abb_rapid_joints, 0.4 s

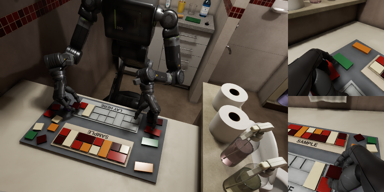R joints 29 17 -14 101 -141 79 -143, 528 -111 859, -7 58 -82, 99 -2 -10, 19, tips 15 23 124, 15 70 125, 6 44 68, -10 41 60, -22 40 55. L joints 24 22 -25 115 -12 -95 103, 527 237 863, 54 -21 -82, -37 -93 0, 56, tips 15 2 124, 15 -95 125, 6 -44 74, -10 -40 66, -21 -39 60. Torso joints 275. Base. Camera 985 270 1515, -69 -8 -72, -23 97 11
T_ROB_R: MoveAbsJ [28.9,17.0,-14.0,101.3,-140.8,78.6,-143.1], vmax, fine, tool0;
T_ROB_R: g_MoveTo 19.1;
T_ROB_R: Set_thumb [15.4,22.8,124.3];
T_ROB_R: Set_index [14.7,70.1,125.1];
T_ROB_R: Set_middle [6.4,43.6,68.2];
T_ROB_R: Set_ring [-10.3,41.3,60.4];
T_ROB_R: Set_little [-21.6,40.4,55.3];
T_ROB_L: MoveAbsJ [23.7,22.1,-25.1,114.6,-11.7,-95.1,102.6], vmax, fine, tool0;
T_ROB_L: g_MoveTo 56.4;
T_ROB_L: Set_thumb [15.2,1.9,124.0];
T_ROB_L: Set_index [15.4,-95.3,125.3];
T_ROB_L: Set_middle [6.1,-43.8,74.2];
T_ROB_L: Set_ring [-10.0,-40.0,66.1];
T_ROB_L: Set_little [-21.2,-39.4,59.8];
Set_torso [275.4];
Set_base [0.0,0.0,0.0];

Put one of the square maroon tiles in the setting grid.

T_ROB_R: MoveAbsJ [30.5,14.9,-15.9,97.4,-142.1,77.4,-143.2], vmax, fine, tool0;
T_ROB_R: g_MoveTo 4.2;
T_ROB_R: Set_thumb [15.6,27.4,123.5];
T_ROB_R: Set_index [15.3,65.0,124.3];
T_ROB_R: Set_middle [6.4,43.6,68.4];
T_ROB_R: Set_ring [-10.0,41.1,60.4];
T_ROB_R: Set_little [-21.2,40.4,55.4];
T_ROB_L: MoveAbsJ [24.3,19.9,-22.8,108.8,-19.1,-100.4,110.0], vmax, fine, tool0;
T_ROB_L: g_MoveTo 56.2;
T_ROB_L: Set_thumb [15.2,1.4,124.0];
T_ROB_L: Set_index [15.4,-95.4,125.3];
T_ROB_L: Set_middle [6.1,-43.8,73.7];
T_ROB_L: Set_ring [-10.0,-40.0,65.9];
T_ROB_L: Set_little [-20.9,-39.5,59.9];
Set_base [0.0,0.1,0.0];
